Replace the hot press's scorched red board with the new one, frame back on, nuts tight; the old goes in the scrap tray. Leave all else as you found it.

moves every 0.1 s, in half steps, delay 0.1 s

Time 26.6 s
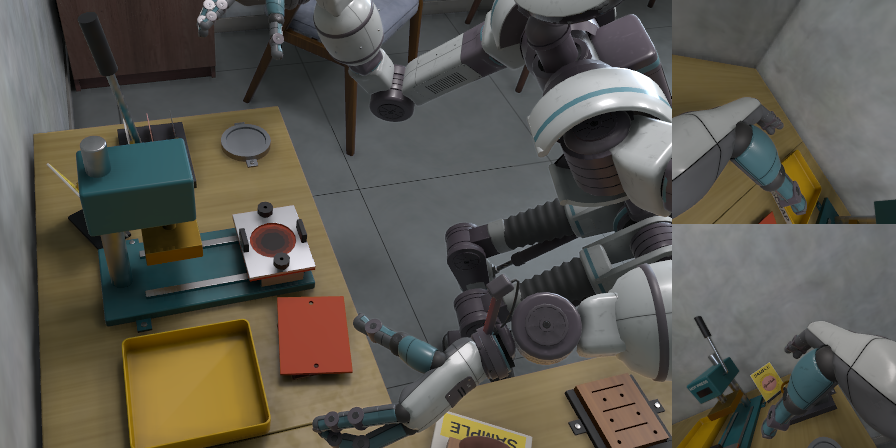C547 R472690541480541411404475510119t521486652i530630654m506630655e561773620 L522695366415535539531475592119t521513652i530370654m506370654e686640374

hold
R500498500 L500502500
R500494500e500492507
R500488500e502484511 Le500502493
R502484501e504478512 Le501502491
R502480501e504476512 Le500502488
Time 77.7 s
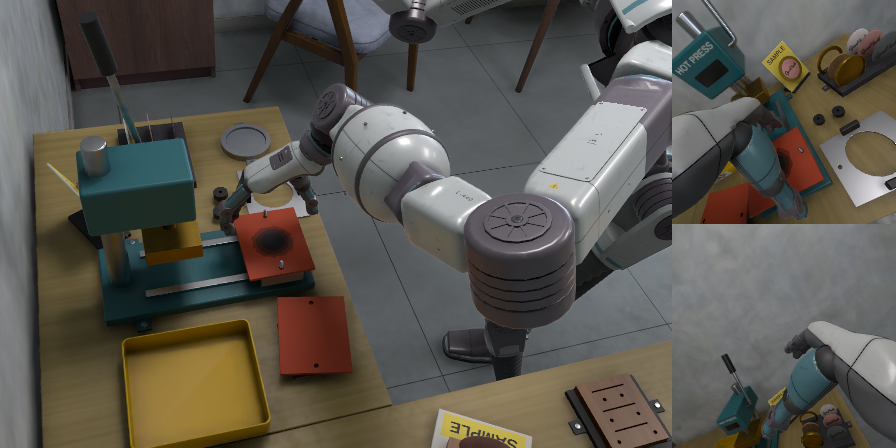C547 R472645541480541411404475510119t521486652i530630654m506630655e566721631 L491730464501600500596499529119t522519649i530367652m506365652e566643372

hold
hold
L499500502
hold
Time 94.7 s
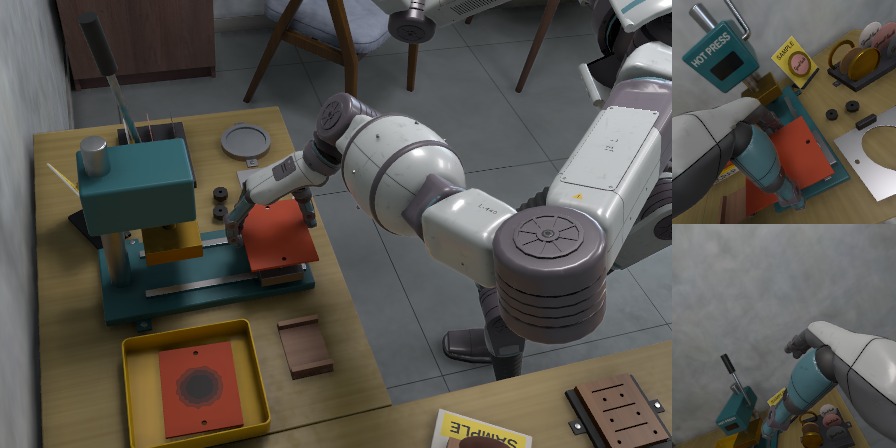C547 R472645542480541411404475510119t521486652i530630654m506630655e566721631 L491729460501600500595500530113t521510653i530376655m506377654e569642370

Le501500498
hold
hold
hold
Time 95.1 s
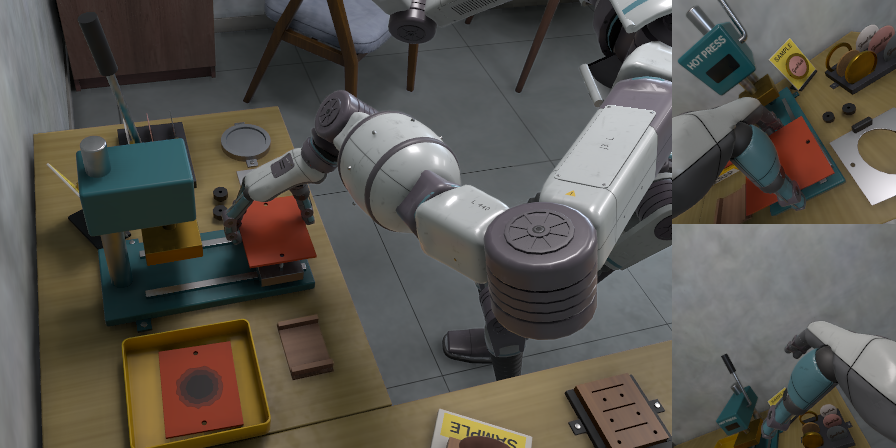C547 R472645541480541411404475510119t521486652i530630654m506630655e566721631 L491729461500600500595500530113t521510653i530376655m506377654e569643370

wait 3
L500502500t500486503
L500506500498498499500
L500510500
L500510500
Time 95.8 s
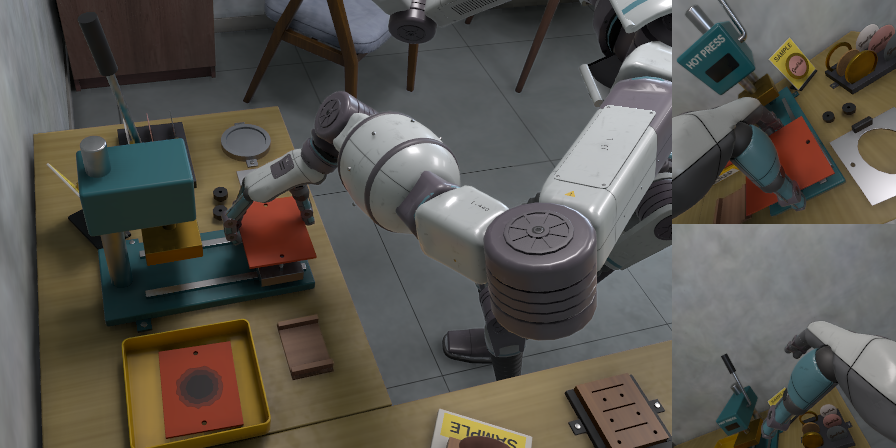C547 R472645541480541411404475510119t521486652i530630654m506630655e566721631 L491730461500600499595500531113t521510653i530376655m506377654e568643370

L500512500500498500500
L500512500
L500512500
L500510500
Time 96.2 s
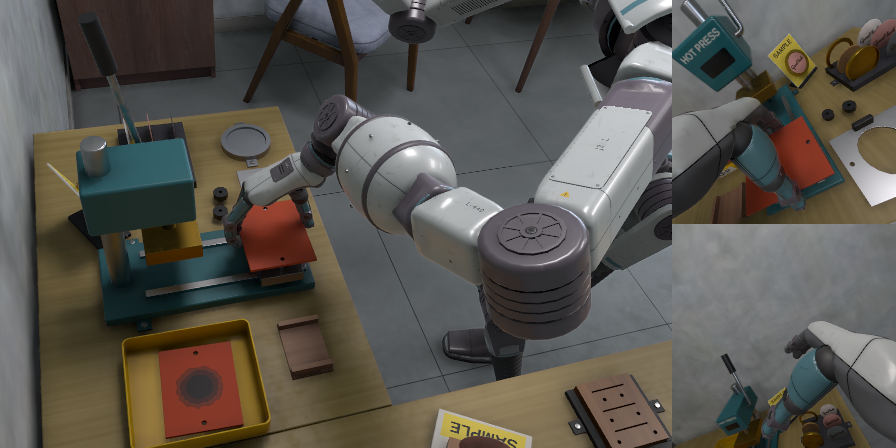C547 R472645541480541411404475510119t521486652i530630654m506630655e566721631 L491733461501600499595500531113t521510653i530376655m506377654e568644371

L500510500
L500512500
L500512500
L500512500
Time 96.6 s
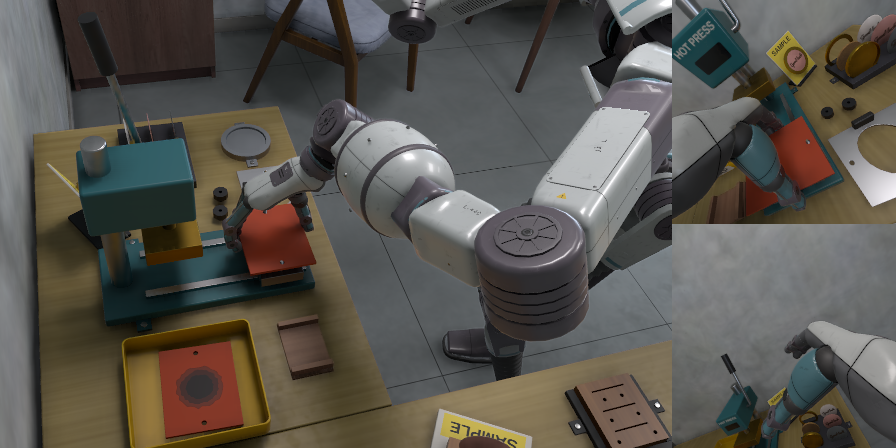C547 R472645541480541411404475510119t521486652i530630654m506630655e566721631 L491735461501600499595500532113t521510653i530376655m506377654e568645371

L500510500
L500510500
L502508501
hold
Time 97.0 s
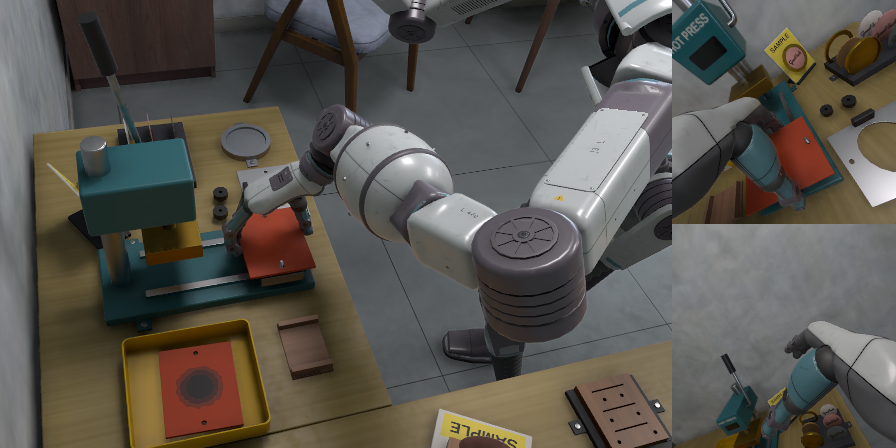C547 R472645541480541411404475510119t521486652i530630654m506630655e566721631 L491737461501600499595500532113t521510653i530376655m506377654e567647371

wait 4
Lt500493502i500504501m500504501
Lt501500500i500501500m500501500
Lt500501500i500499500m500499500
hold
Li500499500m500499500
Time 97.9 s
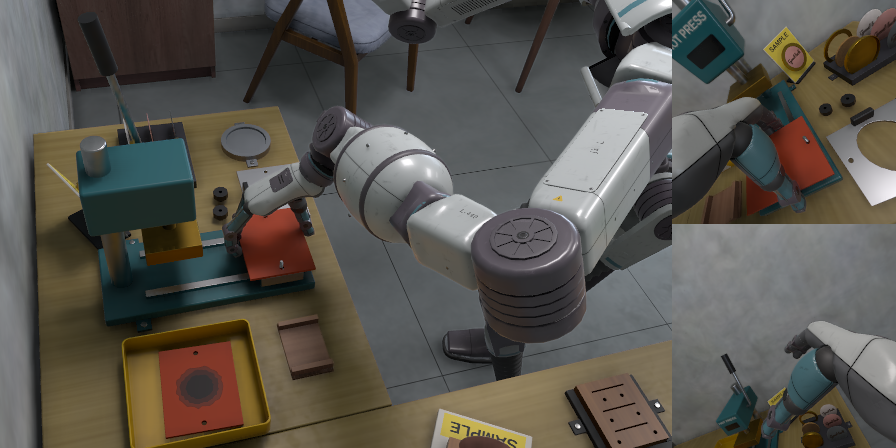C547 R472645541480541411404475510119t521486652i530630654m506630655e566721631 L491738461501600500595499531117t521512652i530374655m506376654e567647371

L500500500t501500500i500499500m500499500
Lt500504499i500496498m500495500
Li500494498m500493500
Lt500502499i500492496m500495499
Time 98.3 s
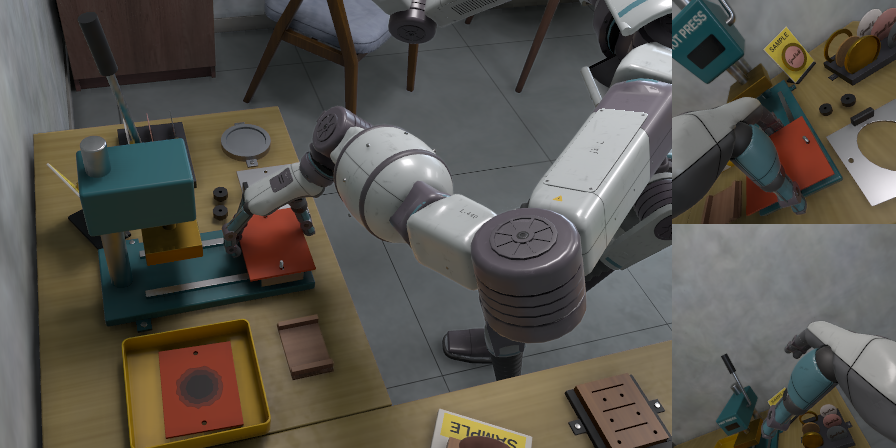C547 R472645541480541411404475510119t521486652i530630654m506630655e566721631 L491737461501600499595500532119t521515651i530373654m506371654e567647371

Li500493497m500498500
Lt500499500i500498499
Li500499500
Li500499500
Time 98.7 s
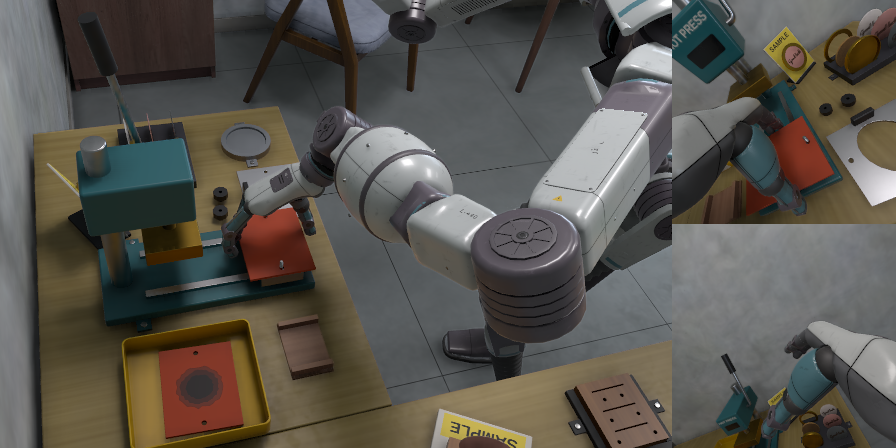C547 R472645541480541411404475510119t521486652i530630654m506630655e566721631 L491738461501600499595500532119t521515651i530372654m506369654e567647371

hold
hold
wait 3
L500478500t500497501i500501500m500503500
L501456506t500501500i500498499m500500499e502478497
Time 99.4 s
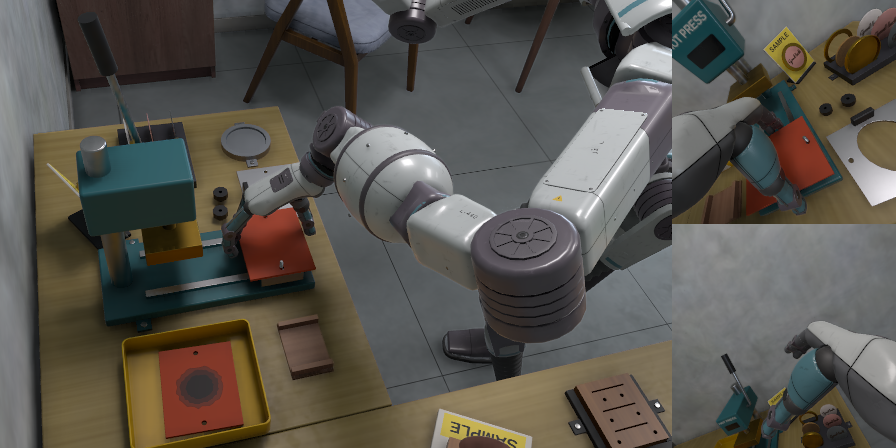C547 R472645541480541411404475510119t521486652i530630654m506630655e566721631 L491737461501600499595500532119t521514651i530372654m506369654e568646371

L502450534t500504498i500493497m500496498e478474512
L506464565500502500500t500506497i500489495m500494497
L507482593
L507492604t500502499m500498499
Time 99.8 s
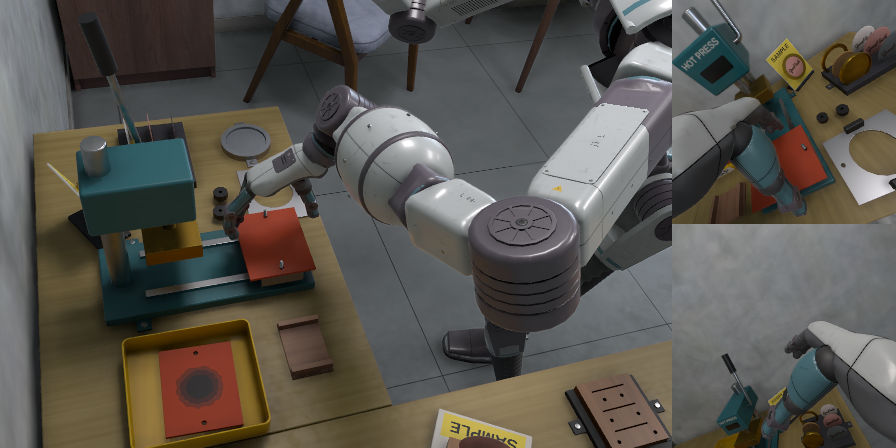C547 R472645541480541411404475510119t521486652i530630654m506630655e566721631 L492729469500600500595500531119t521518650i529370653m506366652e560643376

L509500608
L509504605500502500500i501494497e423508576
L509514598
L508526588
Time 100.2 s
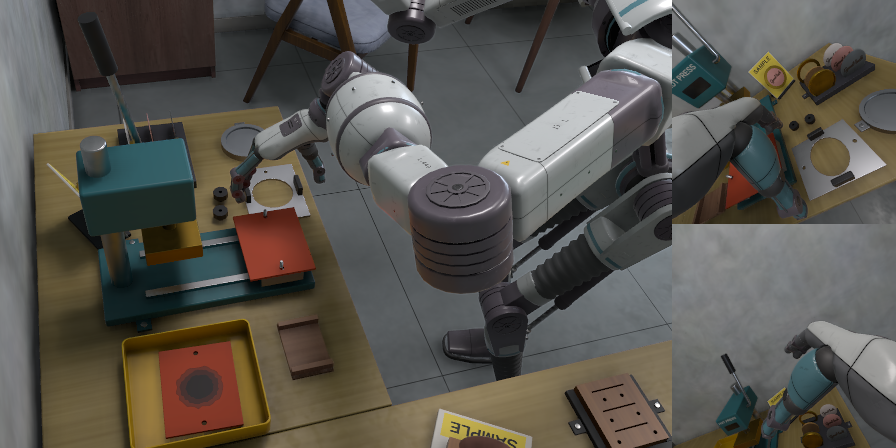C547 R472645541480541411404475510119t521486652i530630654m506630655e566721631 L494729491500600500595500530119t521519649i530369653m505365651e544646392

L506534568
L503532544
L503522521
hold
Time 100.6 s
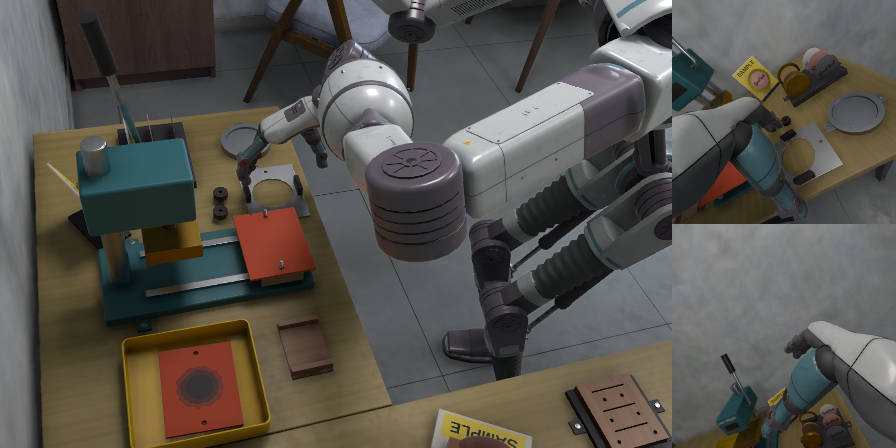C547 R472645542480541411404475510119t521486652i530630654m506630655e566721631 L495735503500600499595500530119t521519649i530368653m505364651e538651401

hold
hold
hold
hold
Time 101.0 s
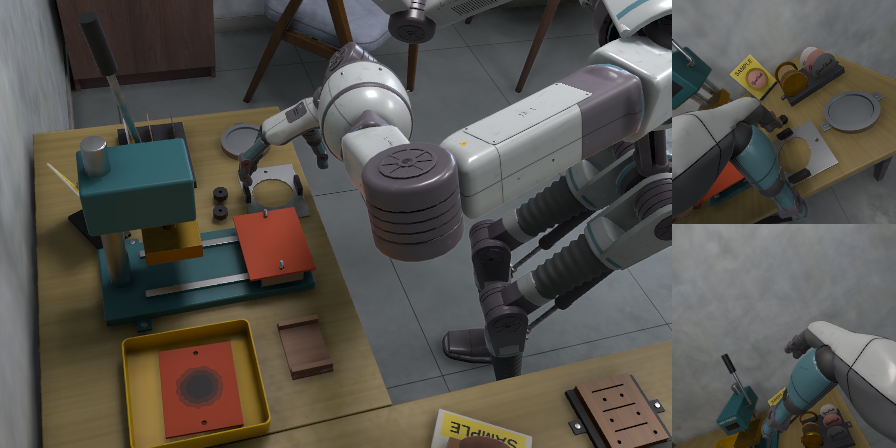C547 R472645541480541411404475510119t521486652i530630654m506630655e566721631 L495736503500600500595500530119t521519649i530368653m505364651e538651401

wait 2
L482506495
L465514492
L463530491502500501500
L477540495
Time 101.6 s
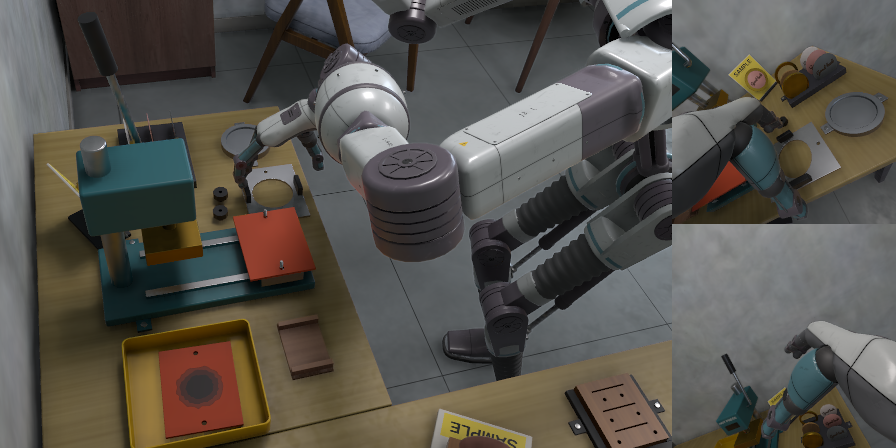C547 R472645541480541411404475510119t521486652i530630654m506630655e566721631 L491737502500600500595500530119t521519649i530368653m505364651e538652401

L490544496
L497538498
L500526500
hold
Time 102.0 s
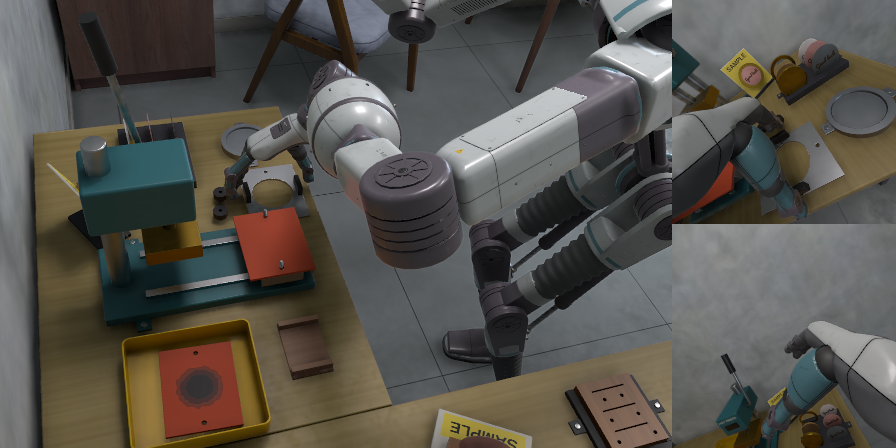C547 R472645541480541411404475510119t521486652i530630654m506630655e566721631 L489746502500600500595500530119t521519649i530368653m505364651e538656402

hold
hold
Lt500497502i500506502m500503502
Lt500495503i500507502m500505503
Li500507501
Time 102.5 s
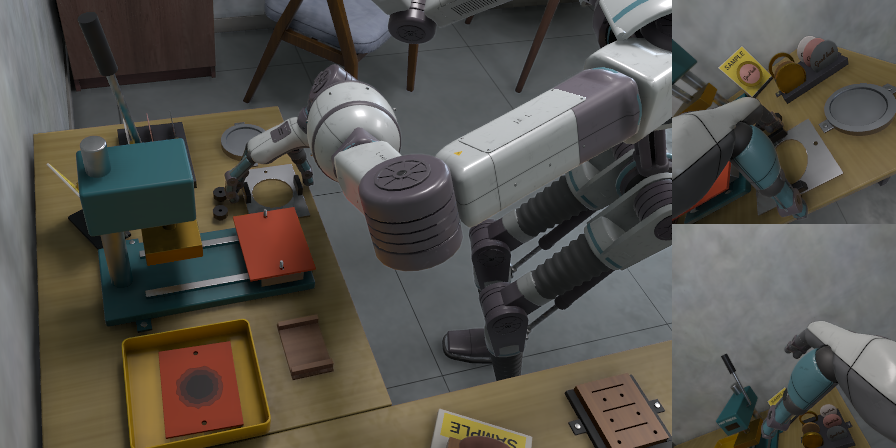C547 R472645541480541411404475510119t521486652i530630654m506630655e566721631 L489746502500600500595500530119t521517651i530375655m506367653e538656402

Lt500494502i500498499m500505501
Lt501498501m500505501
Lm500505500
Li500496499m500505500
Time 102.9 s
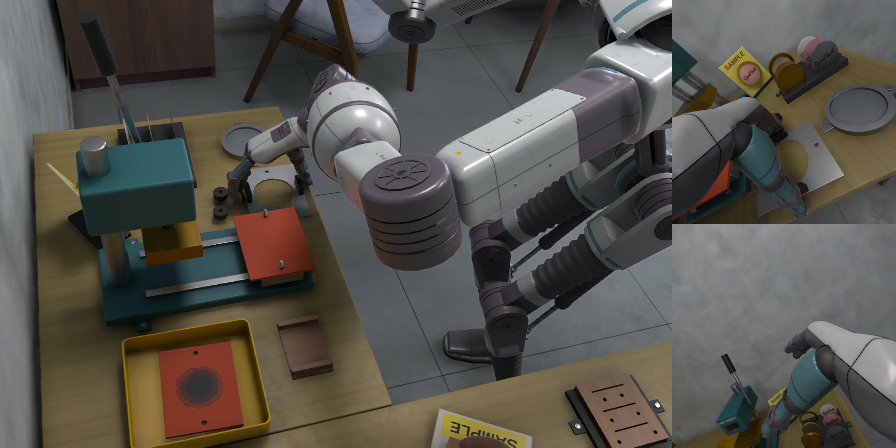C547 R472645541480541411404475510119t521486652i530630654m506630655e566721631 L489746502500600500595500530119t521517651i530376655m506373655e538656402

Lm500505500
Lt500498501m500505500
Lm500505500
Lm500505500
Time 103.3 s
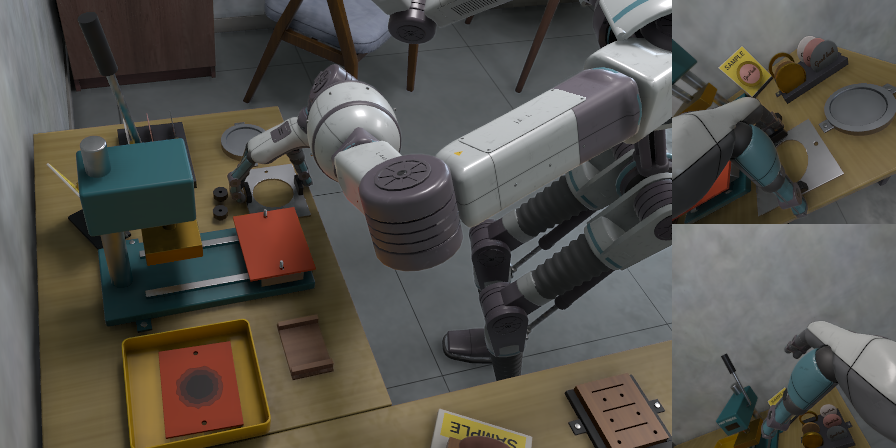C547 R472645541480541411404475510119t521486652i530630654m506630655e566721631 L489746502500600501595500530119t522516651i530373654m506379654e538656402

Lm500505500
Lt500491502i500504501m500502500
Lt500484504i500509502m500504500
Lt500478505i499512503m500506500
Lm500508500
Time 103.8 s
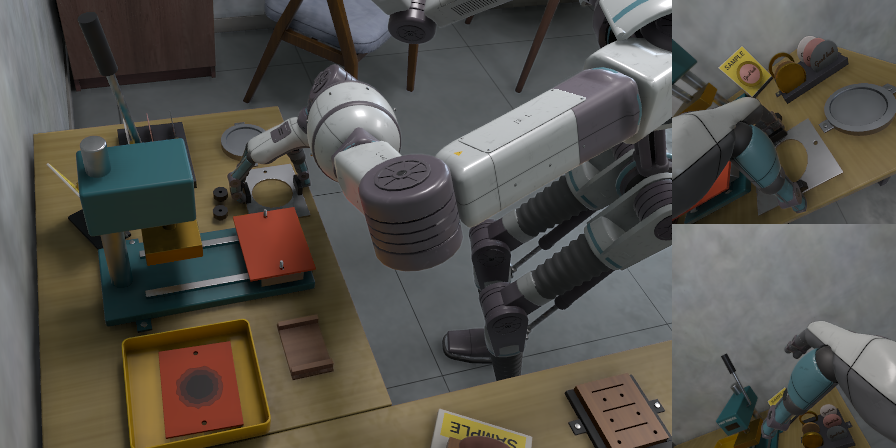C547 R472645541480541411404475510119t521486652i530630654m506630655e566721631 L489746502500600500595500530113t522511652i530377655m506379654e538656402

Lt499479504i500512502m500513500
hold
hold
hold
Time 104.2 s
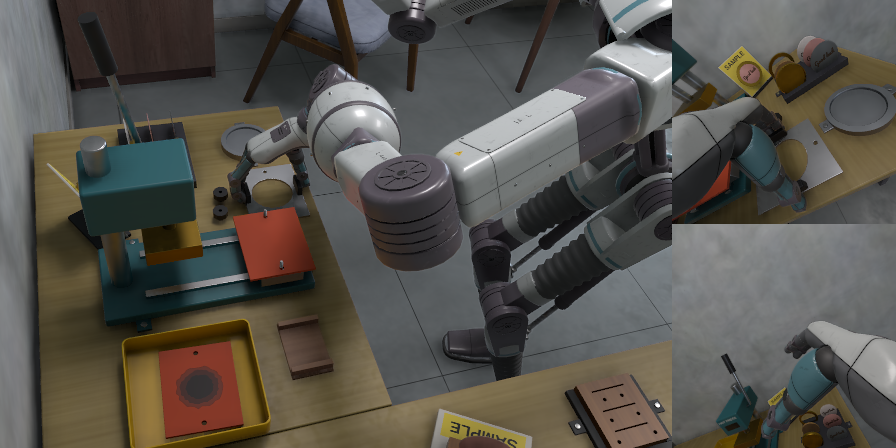C547 R472645541480541411404475510119t521486652i530630654m506630655e566721631 L489746502500600501595500530112t522511653i530379656m505380654e538656401

L501480498499500502500
L501458498e498470496
L499428497
L502410494
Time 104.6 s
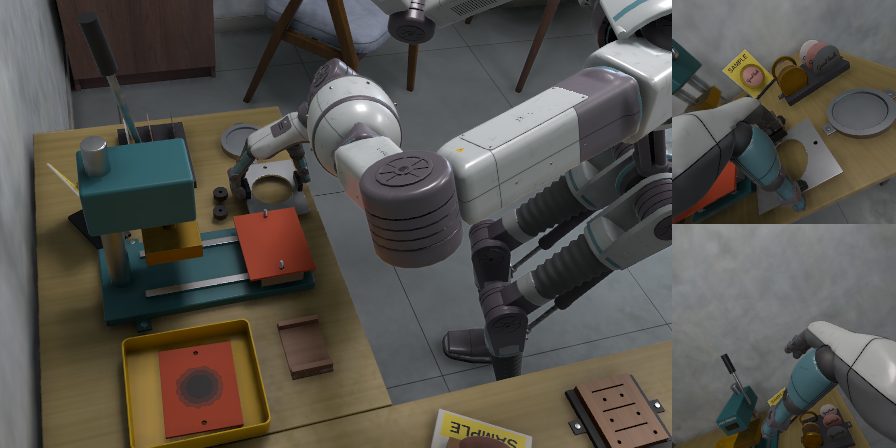C547 R472645541480541411404475510119t521486652i530630654m506630655e566721631 L489739501500600500595500530112t522511653i530379656m505380654e538652400

L501408472
L503422447
L505454418
L506480402
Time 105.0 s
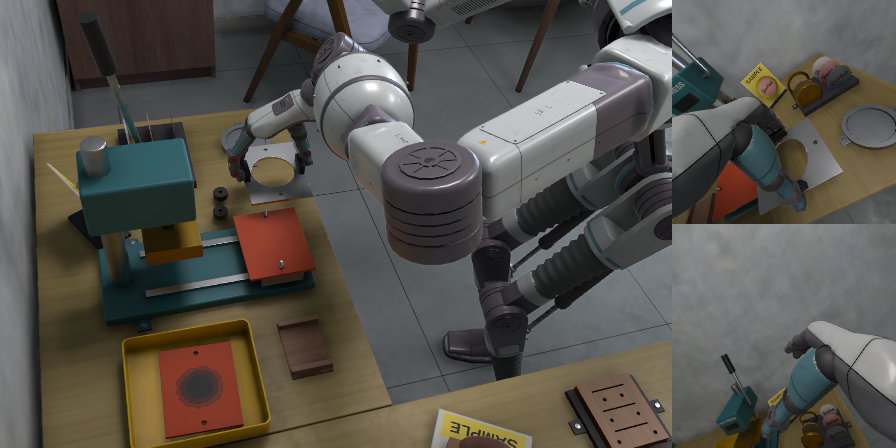C547 R472645542480541411404475510119t521486652i530630654m506630655e566721631 L489724492499600500595501530112t522511653i530379656m505380654e545643391

L507496393e581486419
L506498394e582486424
L508498398e583486430
L511502405
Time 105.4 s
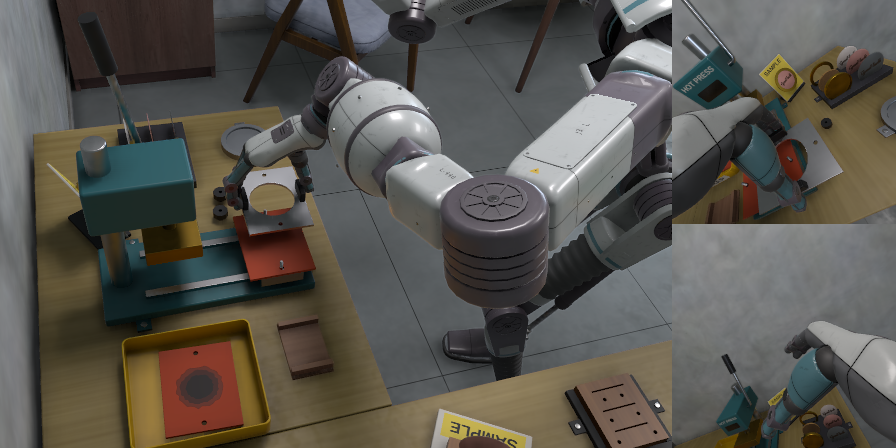C547 R472645541480541411404475510119t521486652i530630654m506630655e566721631 L491724471500600500596500530112t522511653i530379656m505380654e562641375

L505500422
L503506443
L502504471
hold
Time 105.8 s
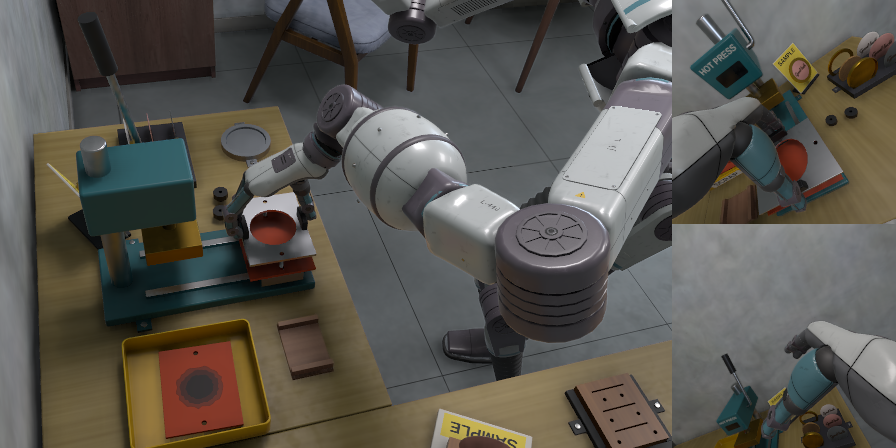C547 R472645541480541411404475510119t521486652i530630654m506630655e566721631 L491725458499600500595500530112t522511653i530379656m505380654e572641367

hold
hold
hold
L500498500
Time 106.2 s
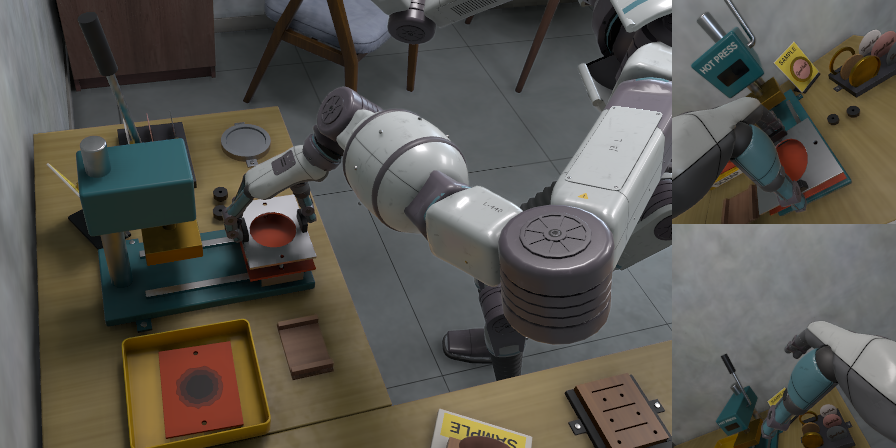C547 R472645541480541411404475510119t521486652i530630654m506630655e566721631 L491725458499600500595501530112t522511653i530379656m505380654e572641368

hold
hold
Lt499480504m501512500
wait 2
L500500500498502499500
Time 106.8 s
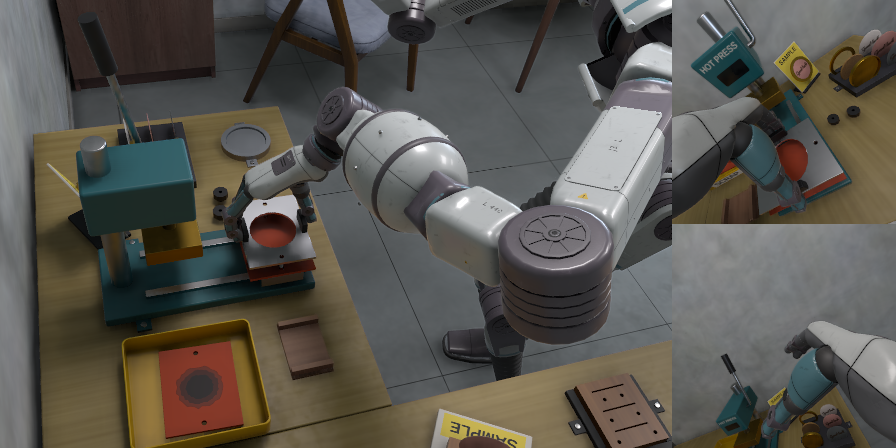C547 R472645541480541411404475510119t521486652i530630654m506630655e566721631 L491725458499600500595501530112t521512652i530379656m506380654e572641368

L500502500
L499506502498502496500
L501508503
L502510501
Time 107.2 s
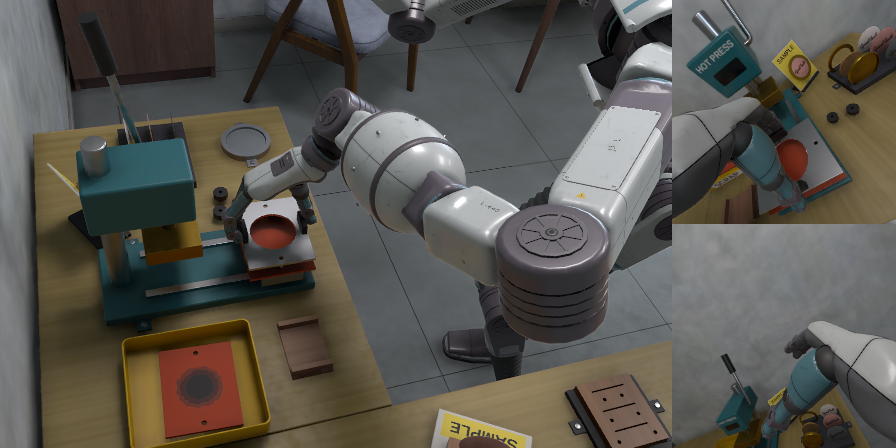C547 R472645541480541411404475510119t521486652i530630654m506630655e566721631 L491727459501600499596499529112t521512652i530379656m506380654e571641368

L501510498
L500508500
L500508500
L502508501
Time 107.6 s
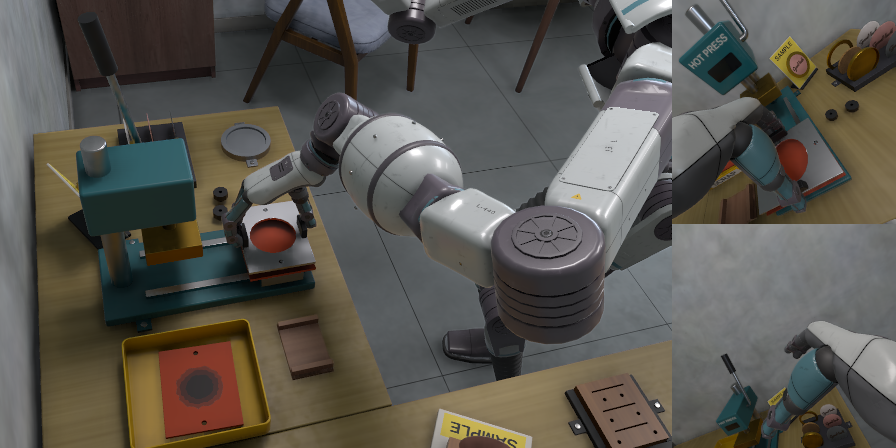C547 R472645541480541411404475510119t521486652i530630654m506630655e566721631 L491729458501600499596499528112t521512652i530379656m506380654e571643369

L500510500
L500508500
L500510500
L500506500
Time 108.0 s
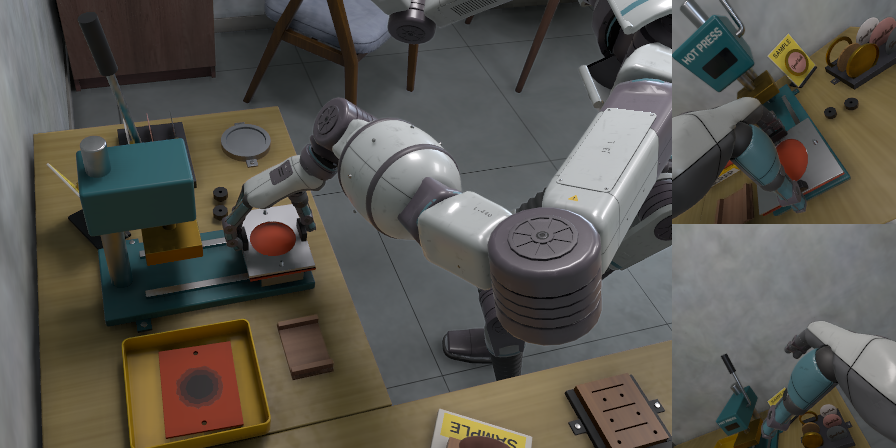C547 R472645541480541411404475510119t521486652i530630654m506630655e566721631 L491732458501600499596499529112t521512652i530379656m506380654e571644369

L500504500
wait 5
L500502500t500482504i499508501m500511500
Lt500486504i500504501m500509501
Lt500493502i502497500m501501501
Lt500499501i503496500m502494501
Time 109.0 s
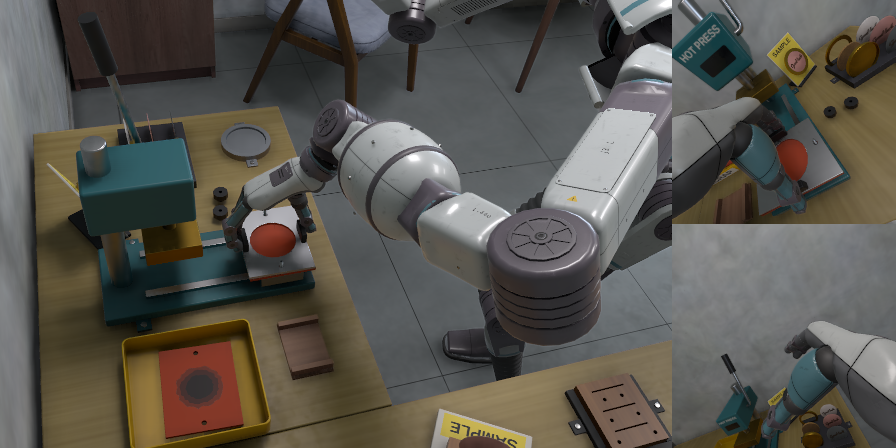C547 R472645541480541411404475510119t521486652i530630654m506630655e566721631 L491732458501600499596499529114t522513652i530377655m506379655e570644369

Lt500501500i503494499m503491500
Li502496499
L500502500i502496499m501495499
Li501498499
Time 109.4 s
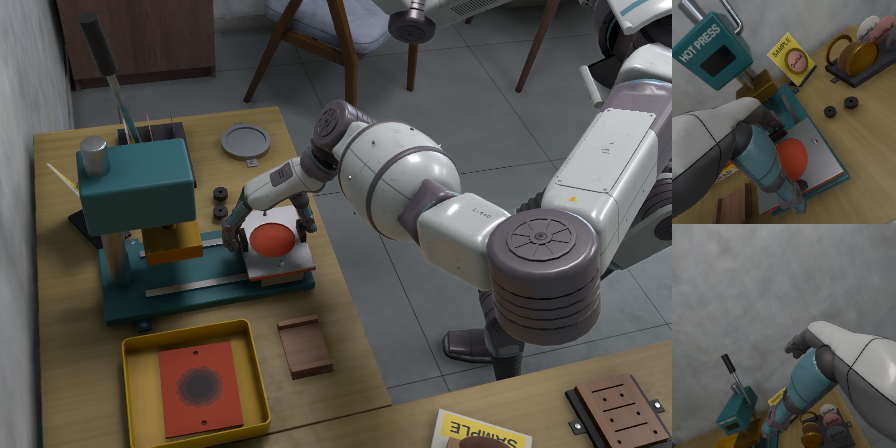C547 R472645541480541411404475510119t521486652i530630654m506630655e566721631 L491732458501600499596499529119t522514652i533371654m509370655e570644369

hold
L500492500
L500476500
L500464500e504480498
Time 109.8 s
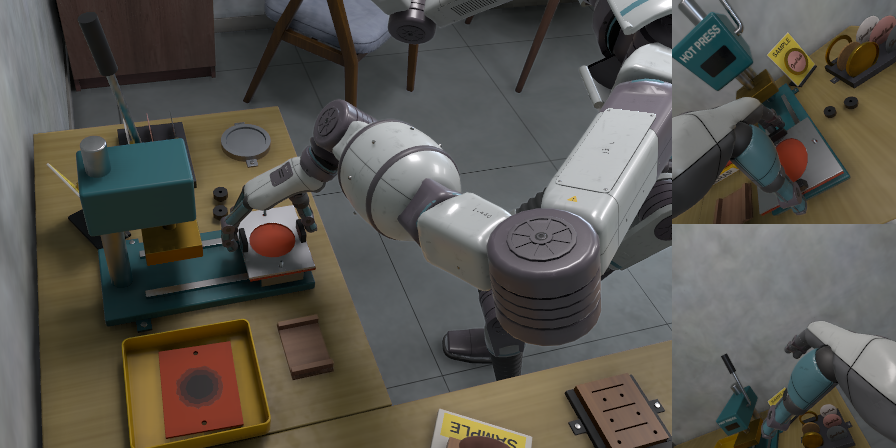C547 R472645541480541411404475510119t521486652i530630654m506630655e566721631 L491731458501600499596499529119t522514652i534370653m509370654e571643369

L500462500i500501501e504478498
L500472500
Li499500500
L500498500
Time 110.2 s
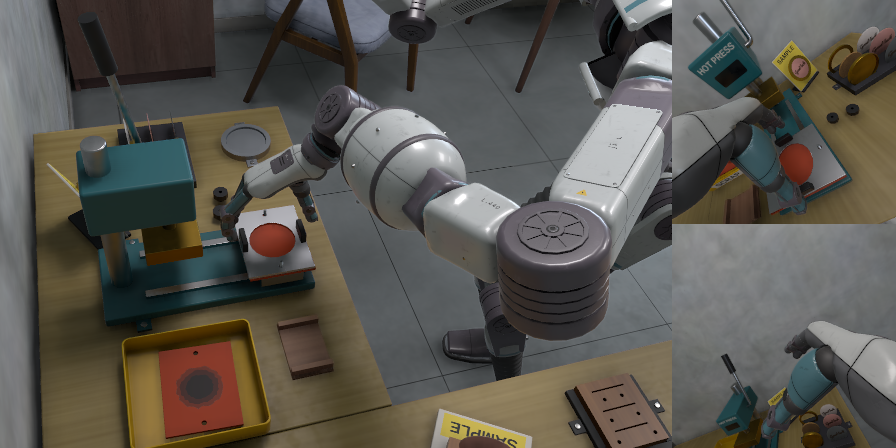C547 R472645542480541411404475510119t521486652i530630654m506630655e566721631 L491725458501600499596499529119t522514652i534371654m509370654e571640368

Li500499500
hold
hold
hold
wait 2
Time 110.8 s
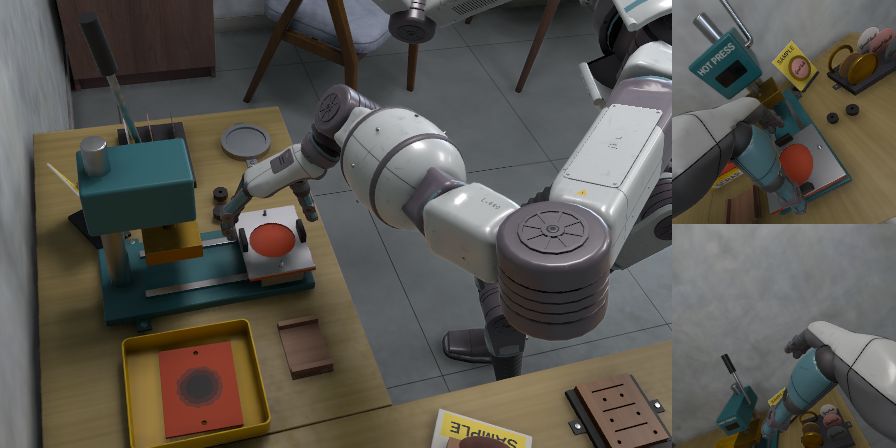C547 R472645541480541411404475510119t521486652i530630654m506630655e566721631 L491725458501600499596499529119t522514652i534370654m509370654e571640368

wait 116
L488492511500496500500t500494501i500504501m500502500
L474486526500492500500t500491501i500508501m500505500
L451488547499486502500t500489501i500510501m500508500
L433498564499482502500t500489500i500510500m500510500
L425508573501480503500t500489500i500510500m500511500
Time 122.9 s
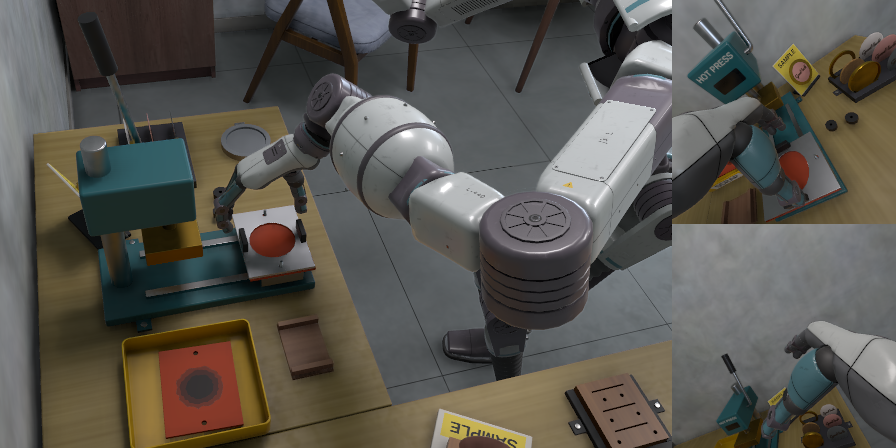C547 R472645541480541411404475510119t521486652i530630654m506630655e566721631 L485723465501600499594500535105t522503653i534380655m509376654e560641377

L425518573502482501500t499489500i500510500m500511500e411512583
L434538562502488501500t499489500i500510500m500511500e424518578
L445554553499494502500t500489500i500511500m500511500
L463558536499496502500t500489500i500511500m500511500
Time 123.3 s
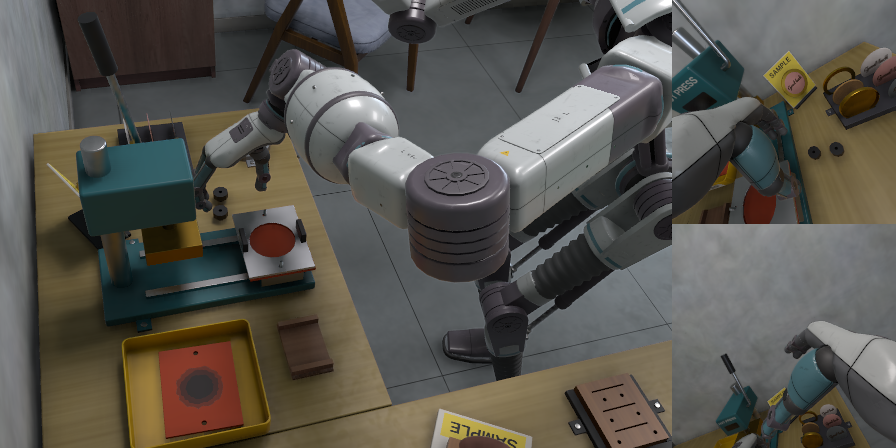C547 R472645542480541411404475510119t521486652i530630654m506630655e566721631 L470728478501600500589499545078t521490653i534393655m509390654e544644392

L472544525t500490500i500511500m500511500
L486524510501500503500t500491500i500511500m500511500
Lt500499500i500505500m500510500
L501500498t500499500i500504500m500505500
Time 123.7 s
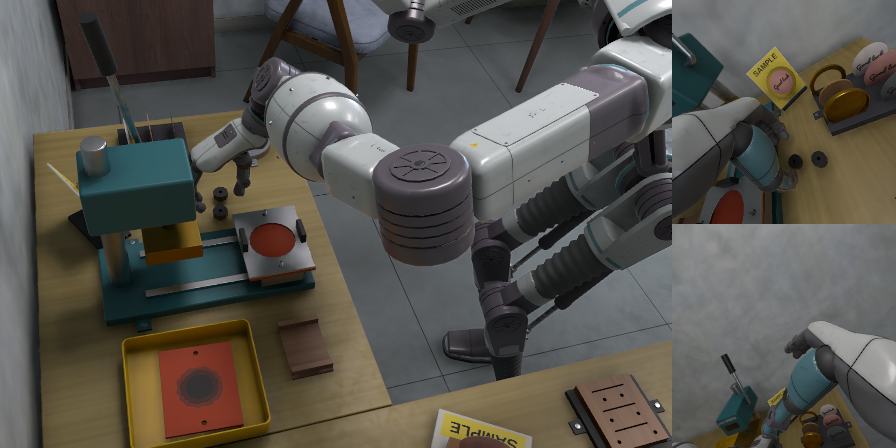C547 R472645541480541411404475510119t521486652i530630654m506630655e566721631 L465736483500600499589500546053t521478653i534406655m509404654e541648397

Lt500498500m500503500
hold
Lt500498500i500502500m500502500
Li500501500m500501500
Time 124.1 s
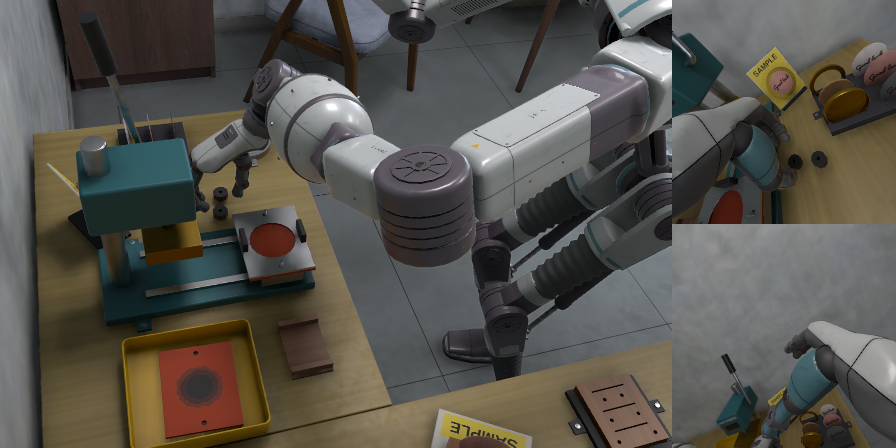C547 R472645541480541411404475510119t521486652i530630654m506630655e566721631 L466736483500600500589500546047t521476653i534409655m509408654e541648397

Lt500499500
Li500499500
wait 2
L502520501t500497500i500504500m500503500
L502540501t500498500i500502500m500501500
L502554501t500492499i500505499m500503499
